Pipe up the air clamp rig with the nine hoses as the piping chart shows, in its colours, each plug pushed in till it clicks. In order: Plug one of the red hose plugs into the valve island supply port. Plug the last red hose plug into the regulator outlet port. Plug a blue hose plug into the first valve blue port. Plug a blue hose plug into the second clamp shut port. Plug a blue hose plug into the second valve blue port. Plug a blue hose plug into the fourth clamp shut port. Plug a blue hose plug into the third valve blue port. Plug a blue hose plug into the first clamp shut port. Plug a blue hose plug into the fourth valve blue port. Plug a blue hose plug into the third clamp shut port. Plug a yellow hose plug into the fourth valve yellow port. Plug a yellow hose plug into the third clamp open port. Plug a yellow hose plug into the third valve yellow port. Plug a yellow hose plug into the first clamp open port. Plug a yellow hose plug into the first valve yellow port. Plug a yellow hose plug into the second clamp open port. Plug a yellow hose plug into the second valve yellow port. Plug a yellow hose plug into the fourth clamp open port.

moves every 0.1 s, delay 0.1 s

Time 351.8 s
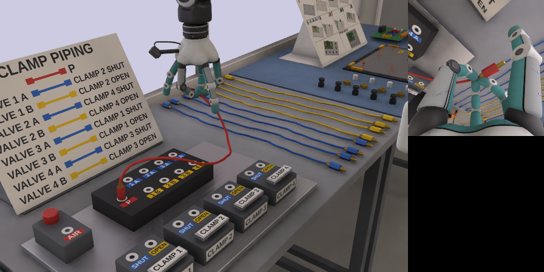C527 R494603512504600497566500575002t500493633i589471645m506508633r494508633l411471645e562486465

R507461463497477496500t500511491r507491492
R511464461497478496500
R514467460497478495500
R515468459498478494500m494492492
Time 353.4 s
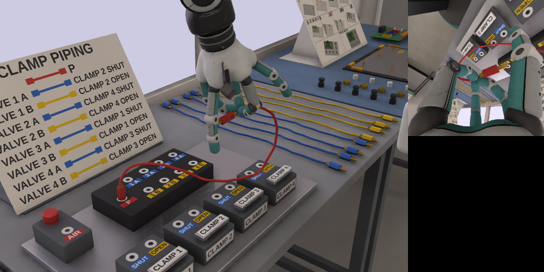C527 R517591440528593525434500575001t500493633i588471645m505507632r494507633l412472646e573462423

R508541473502485498500t500508494m496494495r506494494l499500500
R505542481501490499500t500509493m495493494r506493493
R502543489501495499500t500510492m495493493r507492492
R500536494500498500500t500510491m494492493
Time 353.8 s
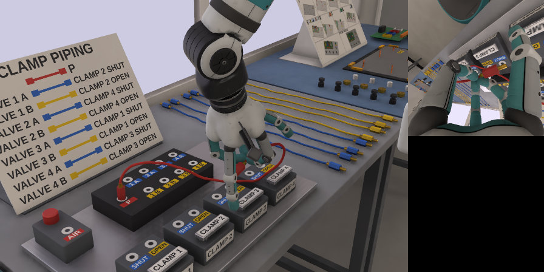C527 R519611431526591532422500563000t500493632i589471645m505507632r494507633l410471645e562471417

R500527497t500510491r507491492l500500499
R500517499
R501510500t500507494i499500500m496495495r506494494l501500500
R501504500t500505496m497497497r504496496
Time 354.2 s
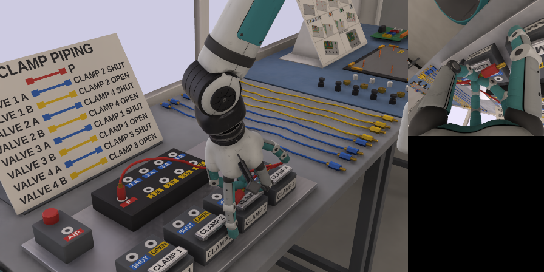C527 R518620430526591532422500562000t500493632i589471645m505507632r494507633l411472645e557476416

hold
hold
R502499500t500505496i501500500
hold
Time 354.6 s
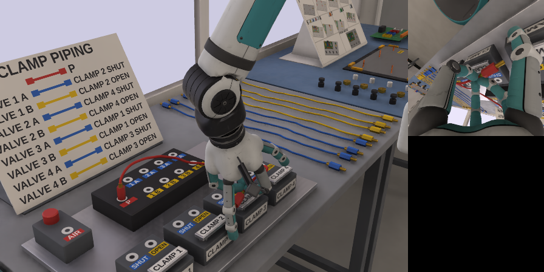C527 R518620430525591532422500562001t500493633i588471645m505507632r494507633l412472645e557477416

hold
hold
Rl499500500
hold
